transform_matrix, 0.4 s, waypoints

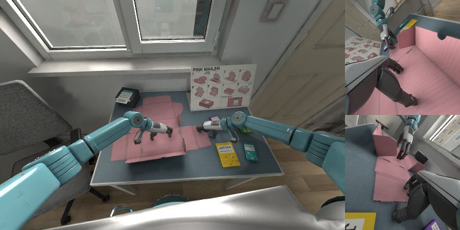R 453 -248 -1, 0 13 -99, 53 84 11, 27, tips 16 17 106, 16 76 108, 6 44 74. L 467 4 17, 2 0 -100, -10 99 0, 83, tips 15 2 124, 21 -96 126, 4 -96 125. Base. Camera 133 -10 654, 60 -9 -80, -15 -99 0
right matrix: -0.850 0.527 0.001 0.453 0.522 0.843 0.132 -0.248 0.069 0.112 -0.991 -0.001; gripper: 0.027; thumb: 0.016 0.017 0.106; index: 0.016 0.076 0.108; middle: 0.006 0.044 0.074
left matrix: -0.995 -0.102 0.024 0.467 -0.102 0.995 -0.001 0.004 -0.023 -0.003 -1.000 0.017; gripper: 0.083; thumb: 0.015 0.002 0.124; index: 0.021 -0.096 0.126; middle: 0.004 -0.096 0.125
base: 0.000 0.000 0.000

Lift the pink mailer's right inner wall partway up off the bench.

right matrix: -0.855 0.519 0.001 0.452 0.509 0.840 0.189 -0.236 0.097 0.162 -0.982 -0.003; thumb: 0.016 0.018 0.106; index: 0.016 0.076 0.107
left matrix: -0.996 -0.089 0.001 0.463 -0.089 0.995 0.043 0.008 -0.005 0.043 -0.999 0.005; gripper: 0.084; index: 0.022 -0.095 0.126; middle: 0.007 -0.097 0.128
